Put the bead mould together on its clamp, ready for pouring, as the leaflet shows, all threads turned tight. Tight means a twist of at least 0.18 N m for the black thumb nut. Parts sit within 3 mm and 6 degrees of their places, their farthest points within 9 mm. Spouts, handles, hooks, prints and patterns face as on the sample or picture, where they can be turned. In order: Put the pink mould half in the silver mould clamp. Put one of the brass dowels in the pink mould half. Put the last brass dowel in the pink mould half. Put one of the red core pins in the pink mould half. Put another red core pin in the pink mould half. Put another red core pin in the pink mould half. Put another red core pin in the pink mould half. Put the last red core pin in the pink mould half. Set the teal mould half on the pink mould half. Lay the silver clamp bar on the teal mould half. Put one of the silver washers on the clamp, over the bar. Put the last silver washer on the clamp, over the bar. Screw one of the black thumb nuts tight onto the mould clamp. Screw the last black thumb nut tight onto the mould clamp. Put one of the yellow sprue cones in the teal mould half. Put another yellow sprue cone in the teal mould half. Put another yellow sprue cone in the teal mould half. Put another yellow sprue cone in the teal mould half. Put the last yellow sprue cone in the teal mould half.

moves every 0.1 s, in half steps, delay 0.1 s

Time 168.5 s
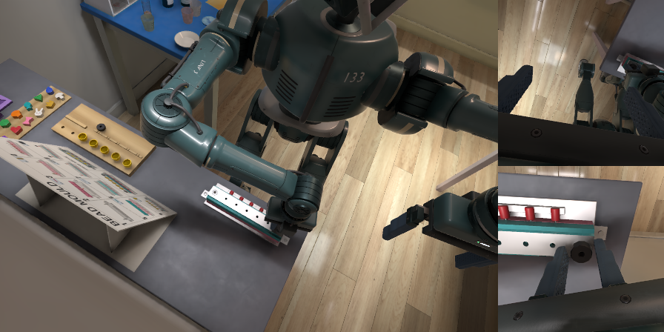C560 R543677307499600499600501499032e475605333 L584605278500600499406500534110e649575305

R500500500500392500500e500494500
R500500500500390500500
R500500500499394502500
R500500500499410502500
R500500500500432500500
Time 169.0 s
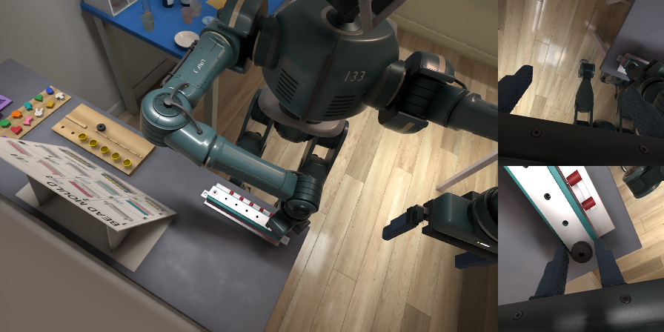C560 R543677307499600499561501579032e475605333 L584605278500600499406500534110e650574305

R500500500500462500500
hold
hold
R500500500500500500486
hold
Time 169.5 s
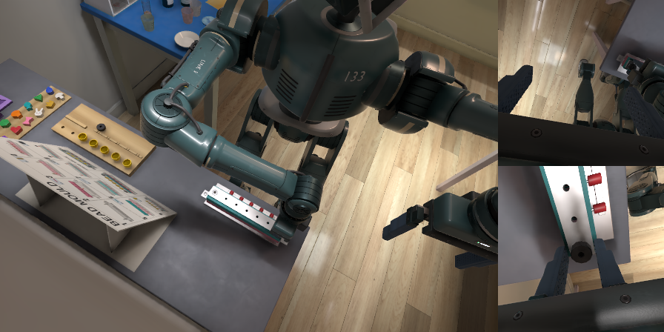C560 R543677307499600499547501588029e475605333 L584605278500600500406500534110e650574305

hold
R500500500
R500500500500504500500
R500500500500524500500
R500500500500550500500
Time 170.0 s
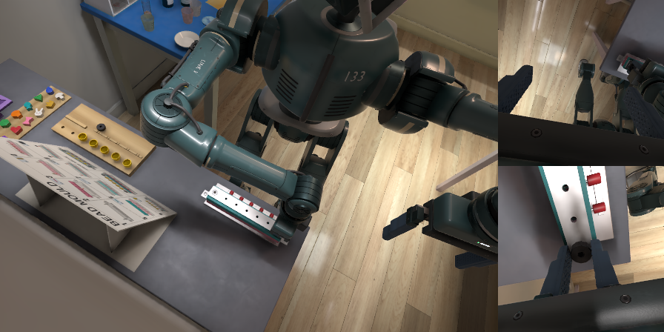C560 R543677307499600499552501585025e475605333 L584605278500600499406500534110e650574305

R500500500500578500500
R500500500500596500500
R500500500500606500500
R500500500500608500500
R500500500500610500500e500496500
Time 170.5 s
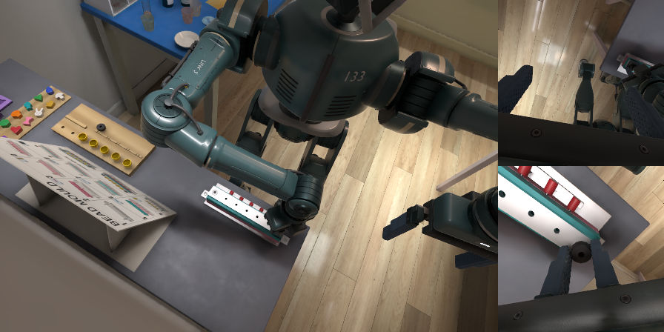C560 R543677307499600499598501518025e475605333 L584605278500600499406500534110e650574305

R498500499500610500500
R498500499500608500500
R498500499500608500500
R498500499500610500500
R498500499500610500500
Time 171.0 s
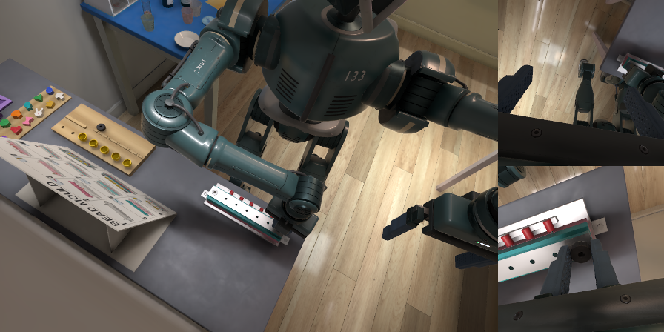C560 R544677307499600500570501429025e476605332 L584605278500600499406500534110e650574305

R498500499500610500500e500496500
R497500501500608500500
R497500501498608499500
R497500501498610499500
R497500501500610500500
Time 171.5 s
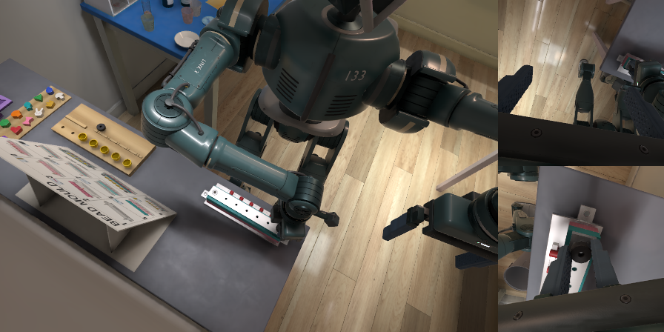C560 R544677307499600500480500402025e475605332 L584605278500600500406500534110e650574305

R497500501500608500500e503494499
R497500501500608500500
R497500501500608500500
R497500501500610500500
R499500502500610500500
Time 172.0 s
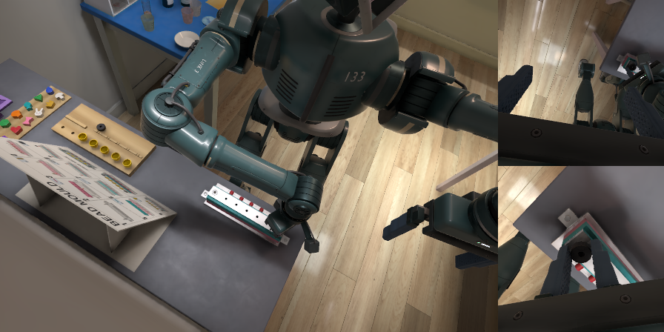C560 R543677306499600499408499461025e475604332 L584605278500600500406500534110e650575305

R499500502500608500500
R499500502500608500500
R499500502500610500500
R499500502501610498500
R499500502501608498500
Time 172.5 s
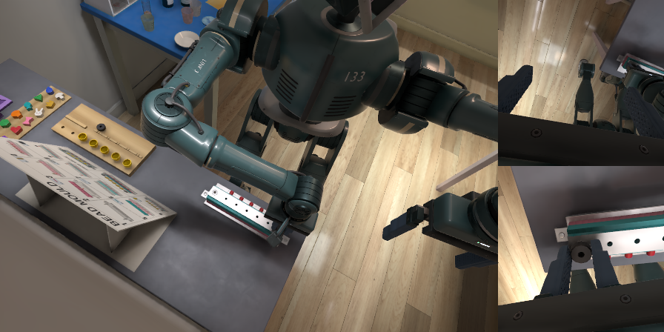C560 R543677306499600499417499555025e475604332 L584605278500600499406500534110e650575305

R499500502500608500500e503494499
R501500503500608500500
R501500503500606500500
R502500501500590500500
R500500500500568500500
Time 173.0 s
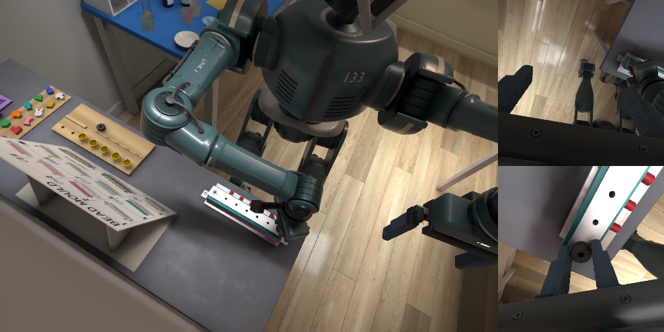C560 R543678307499600500494500600025e476604332 L584605278500600500406500534110e649575305

R500500500500538500500
hold
hold
hold
R500500500500500500510
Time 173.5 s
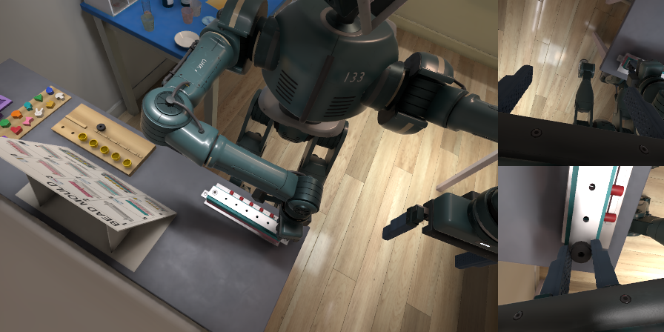C560 R543678307499600500510501599025e476604332 L584605278500600499406500534110e649575305

R500500500500500500507
hold
hold
R500500500500486500500
R500500500500464500500
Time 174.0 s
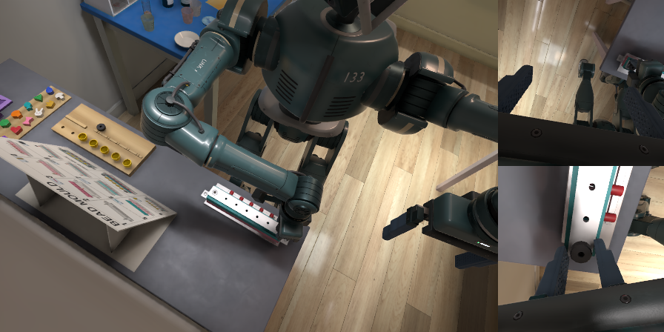C560 R543678307499600500507500600032e476604332 L584605278500600499406500534110e649575305

R500500500500436500500
R500500500500412500500
R500500500500398500500
R500500500500392500500
R500500500500390500500e500496500
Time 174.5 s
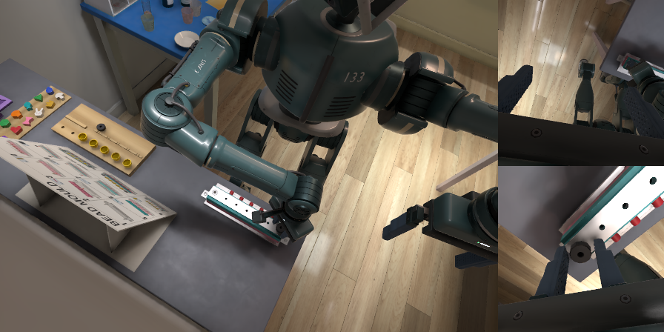C560 R543678307499600500436500577032e475605333 L584605278500600499406500534110e649575305

R500500500500392500500
R500500500500392500500
R500500500500392500500
R500500500500390500500
R500500500500390500500
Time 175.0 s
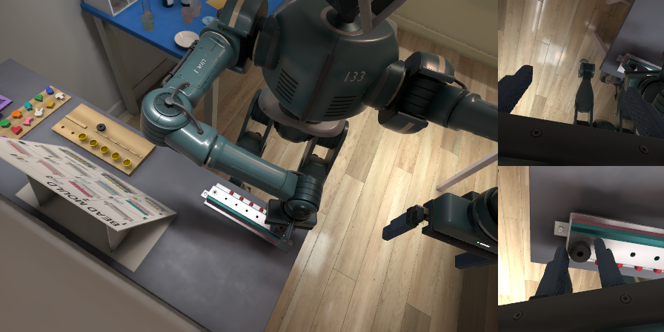C560 R543678307499600500401499490032e475605333 L584605278500600500406500534110e650575305

R500500500500392500500
R500500500500392500500
R500500500500392500500
R500500500500390500500e503494499
R500500500500390500500
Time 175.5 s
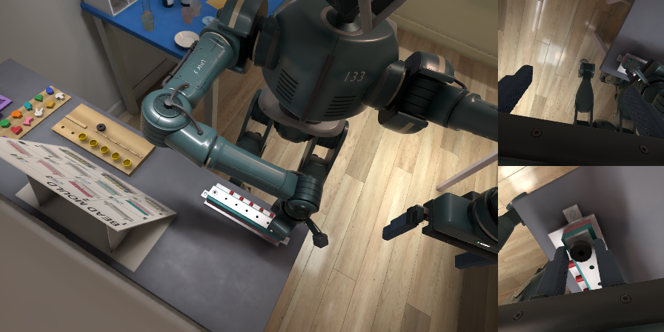C560 R543678307499600500453499412032e475605333 L584605278500600499406500534110e650575305

R500500500500392500500
R500498500500392500500
R500500500500392500500
R500500500500392500500
R500500500500392500500
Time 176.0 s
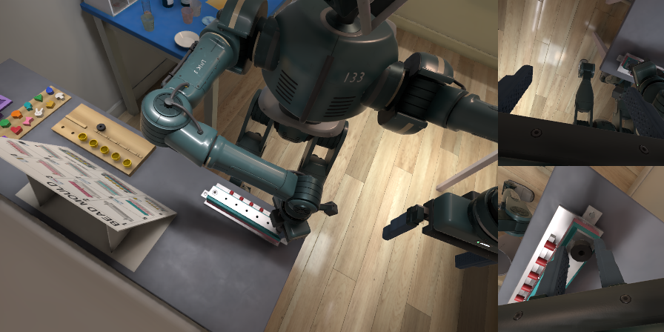C560 R543677307499600499547500412032e475605333 L584604278500600499406500534110e649575305

R500500500500390500500
R500500500500390500500e500496500
R498500499500392500500
R500500500500392500500
R500502500500392500500
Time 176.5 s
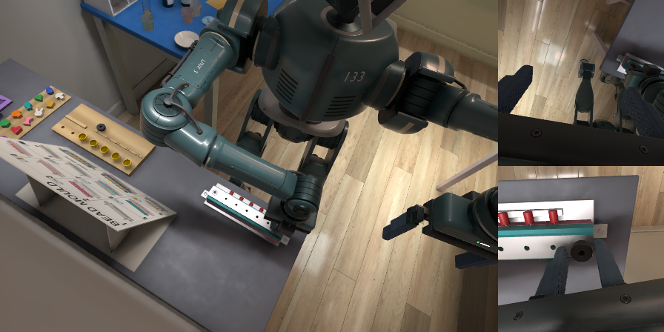C560 R543677307499600500599501489032e475605333 L584605278500600499406500534110e650575305

R500500500499390502500
R500500500499390502500
R500500500500392500500
R500500500500402500500
R500500500500420500500
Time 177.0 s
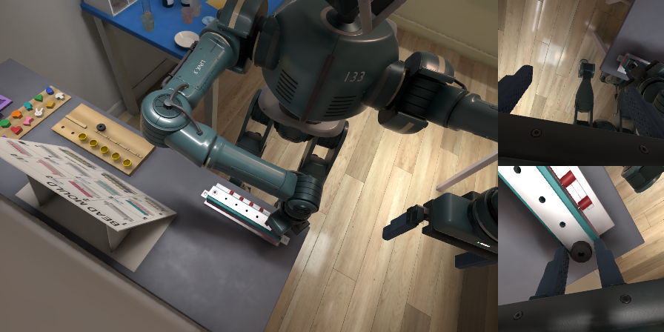C560 R543677307499600499566501575032e475606333 L584605278500600500406500534110e650575305

R500500500500448500500
R500500500500476500500
hold
hold
R500500500500500500487
hold
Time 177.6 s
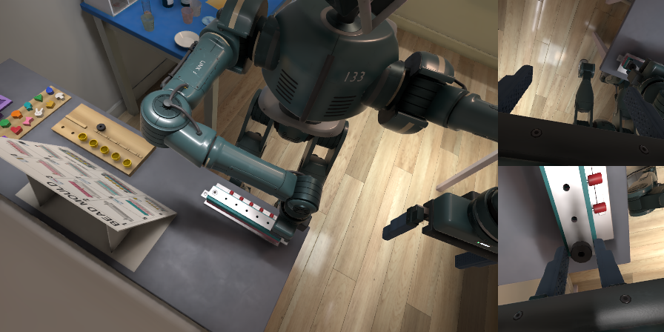C560 R543677307499600499547501588032e475606333 L584605278500600499406500534110e650575305

hold
hold
hold
hold
R500500500500514500500e503490499
R500500500500536500500
